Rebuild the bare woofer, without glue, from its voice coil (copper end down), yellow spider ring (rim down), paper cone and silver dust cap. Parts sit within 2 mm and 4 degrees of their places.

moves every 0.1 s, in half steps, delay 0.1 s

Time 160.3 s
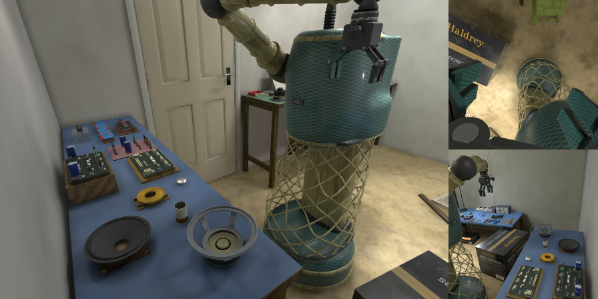C525 R592528427500600500445500584112e493465495

hold
R493502499
R482508494500500500497
R460518486500498500500
R436528476500496500496
R419538471
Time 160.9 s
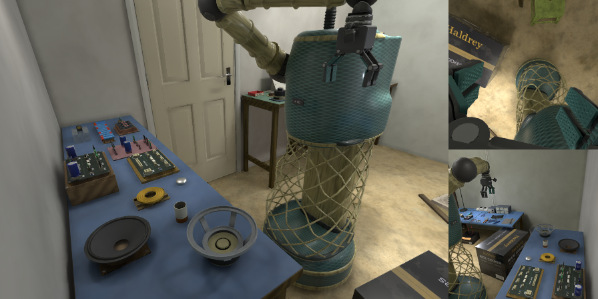C525 R586531425500600500444500583106e490467496

R409540468500498500495
R405542470500496500500
R405542468498496501496
R405544468498496501500
R405544468501496502495
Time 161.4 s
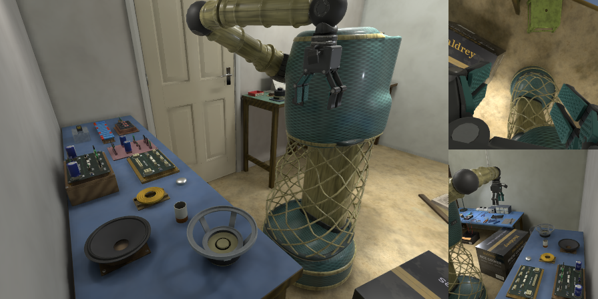C525 R561542416501600500442501581095e478479502

R404542466501496502500
R407542467499496503496
R405542468498498501500
R405542468498498501496
R405544468500496500500
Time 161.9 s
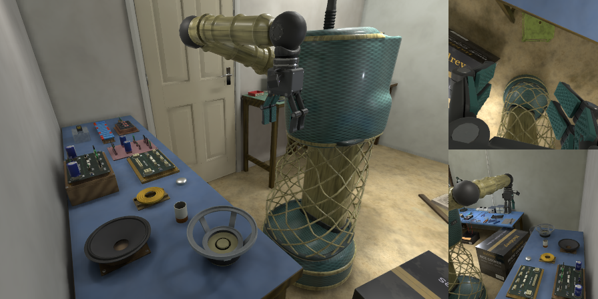C525 R535554407501600500439500579082e469490507

R406542465501496502495
R406542465499496503500
R407542467499496503496
R405542468498496501500
R404542466498496501495
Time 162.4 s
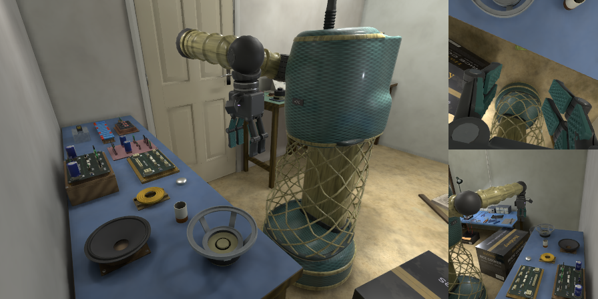C525 R509566398500600501436500577071e464500509

R406542465
R408542464499496503500
R406542465499496503500
R404542466498496501500
R409538468
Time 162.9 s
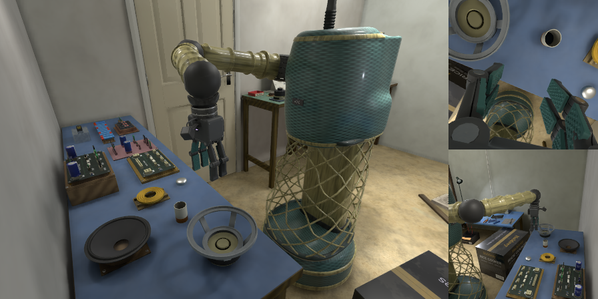C525 R482578389500600501433500574065e463510507

R416536470499498503500
R435528473499496503500
R458518483
R478508489
hold
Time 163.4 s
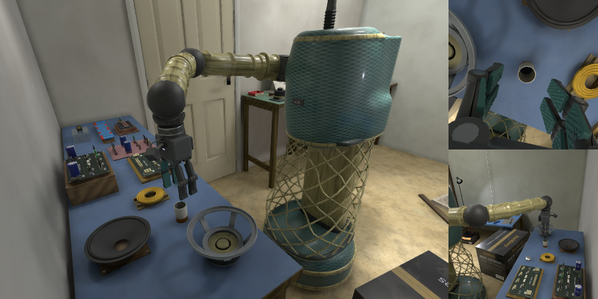C525 R465586382501600500431500573065e464518503

hold
R502498499
hold
hold
R498512505
R495526509500500500495
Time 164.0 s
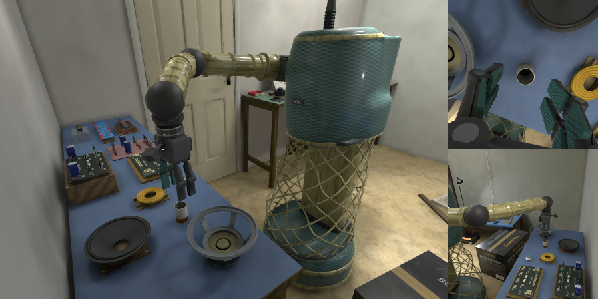C525 R464586382500600500431500573065e465518502

R496540506
R498546501500500500490
R500552500
R500552500500500500494
R500540500
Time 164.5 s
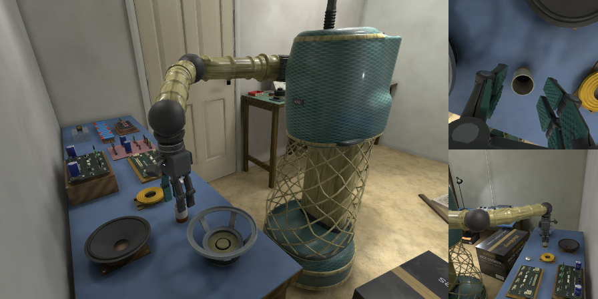C525 R463598383500600500431500573051e464523503

R500524500
hold
R502502499
R500500500500500500482
hold
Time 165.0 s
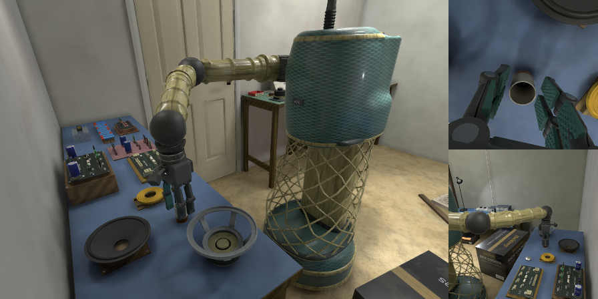C525 R463603383500600500431500573045e464527502

hold
hold
R502498499500500500497
R502494499
R500486500
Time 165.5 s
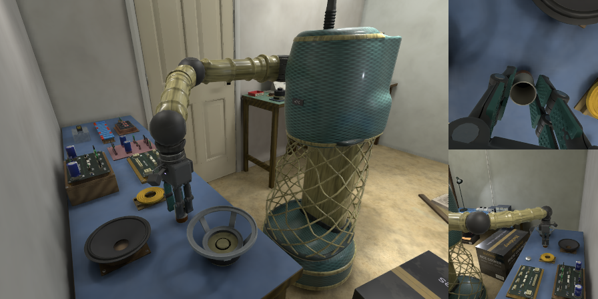C525 R463603383500600500431500573031e464527502

R500474500
R500466500
R500470500
R500480500e499496503
R500490500e499502503
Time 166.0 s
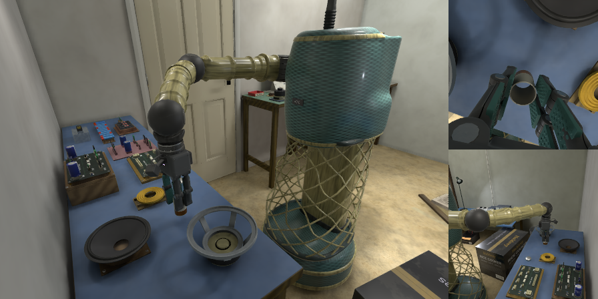C525 R463596383500600500431500573031e464523503

hold
hold
hold
R502486499
R504468498
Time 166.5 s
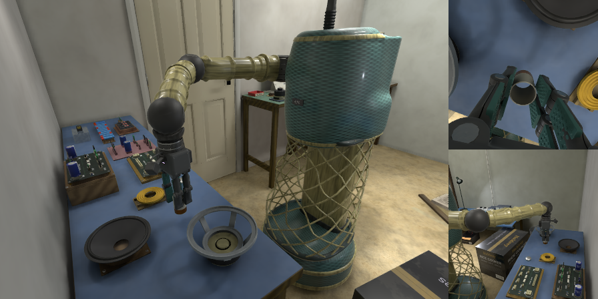C525 R463595383500600500431500573031e464524503

R513444488
R524428475
R543436457
R559460443
R566482434
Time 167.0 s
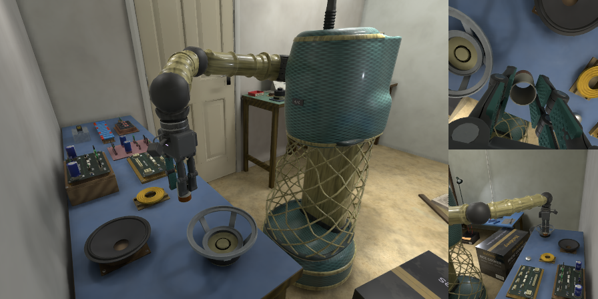C525 R470580376501600500431500573031e467517498

R569494431
R571500432
R570502434
R557508444
R543514457
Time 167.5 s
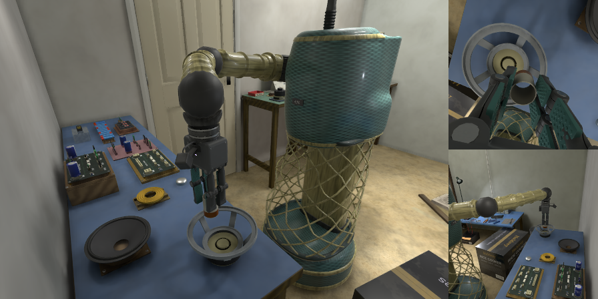C525 R489579358501600501431500573031e482517480

R524516475
R511516491
R504508498
hold
R500500500
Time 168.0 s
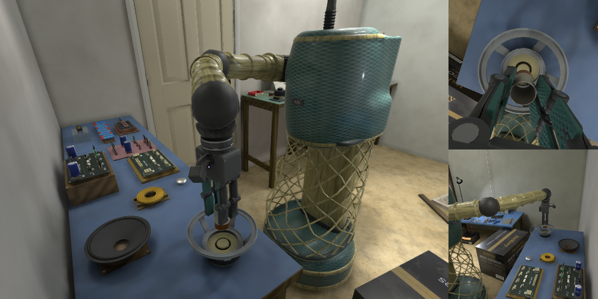C525 R494582354500600500431500573031e488519474

hold
R500500500
R500500500
R500506500
R500518500
R500534500
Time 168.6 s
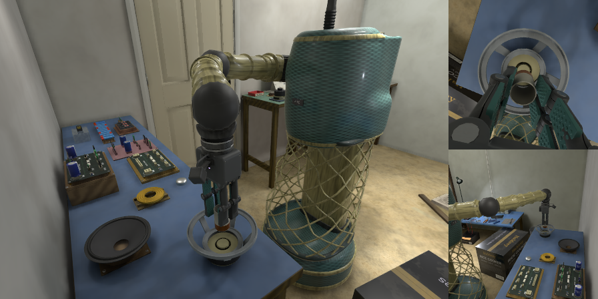C525 R494584353500600500431500573031e488520474

R500546500
R500542500
R500534500
R501526502
R503520501
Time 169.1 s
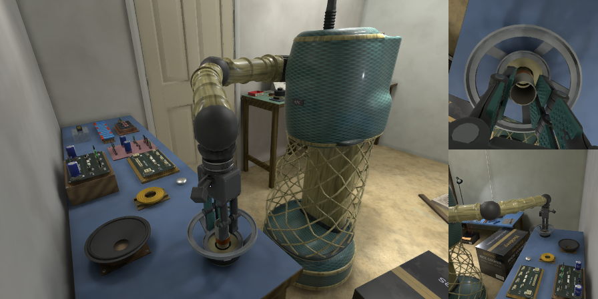C525 R494594353500600500431500573031e488525473

R500518500
R500520500
R500522500
R500520500
R500514500
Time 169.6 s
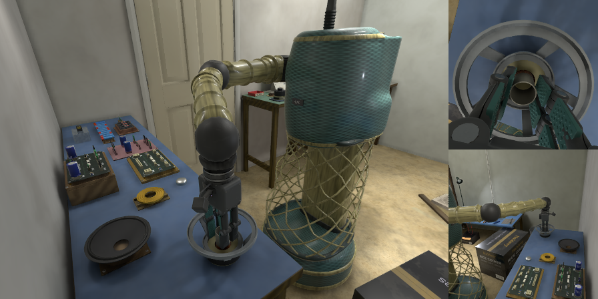C525 R494600353500600500431500573031e488528473

R500508500
hold
hold
R501500502501500502513
hold
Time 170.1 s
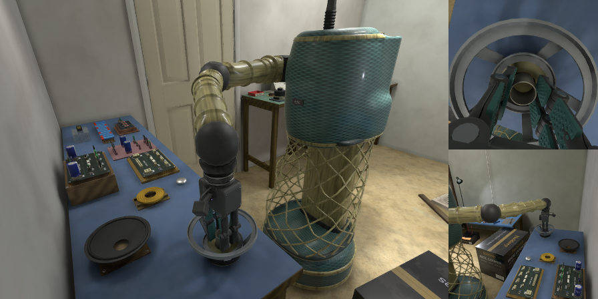C525 R494601353500600500431500573032e488530473

hold
hold
R500498500500500500508
R500492500
R500480500500500500508
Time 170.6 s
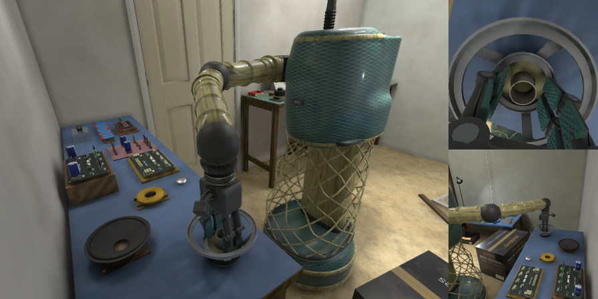C525 R494601354500600501431499573052e488529473

R500464500
R500452500500500500508
R500458500
R500470500
R500484500
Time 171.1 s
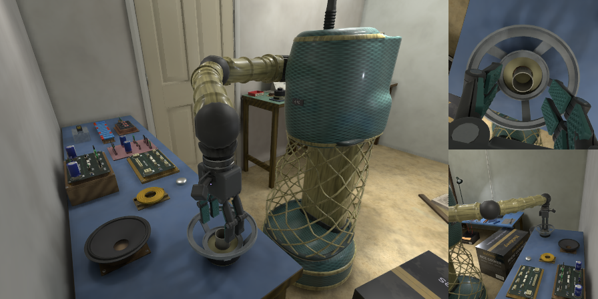C525 R494591354499600500431499573069e488524473

hold
hold
hold
R495482504
R486468514500500500505
R467478531
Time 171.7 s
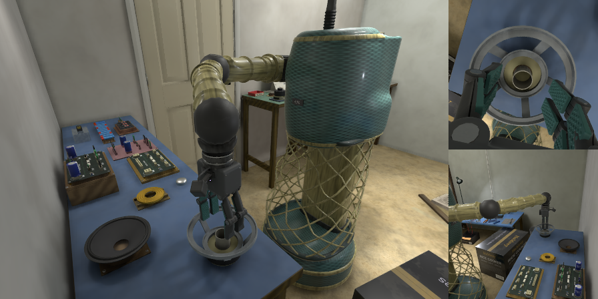C525 R493589354500600501431499573069e488523474

R450502546499500498511
R434514560
R427516569500500500505
R424516572
R424516572500500500505
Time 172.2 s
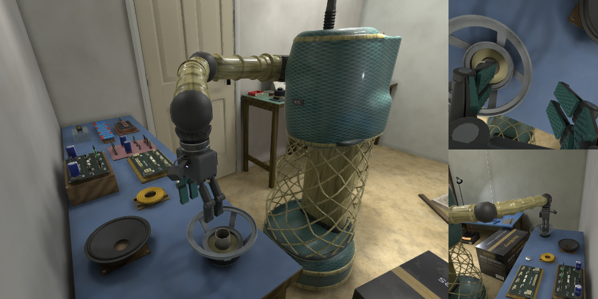C525 R479589367500600500431500573086e475521487

R421518571
R421518571502500499505
R424516572
R424516572500500500505
R424518572
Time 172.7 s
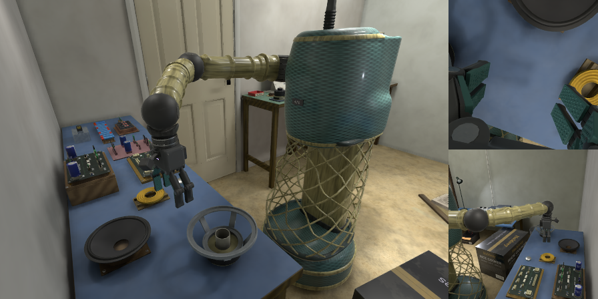C525 R458593386500600500431500573097e462522506

R424518572
R430516566
R437514558
R455510542
R471504525
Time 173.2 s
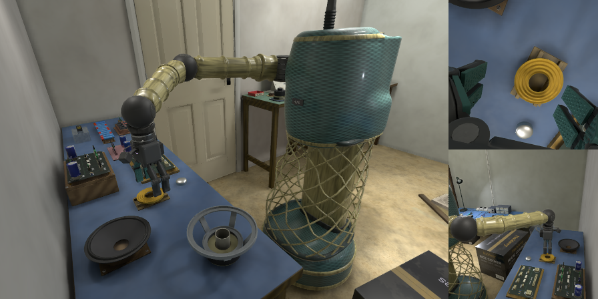C525 R438598405500600499431500573102e453524523

R489502511
R497500503
hold
hold
R502504499
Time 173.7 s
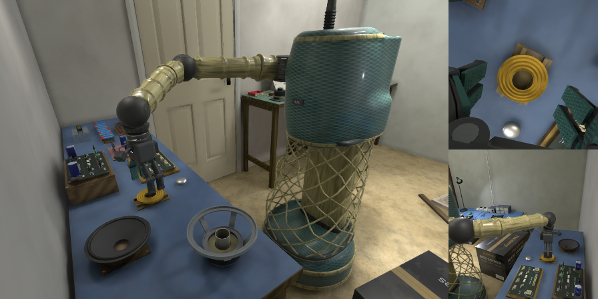C525 R434599408500600500431500573102e452524526

R502512499500500500496
R502522499
R500530500500500500495
R500534500
R500534500
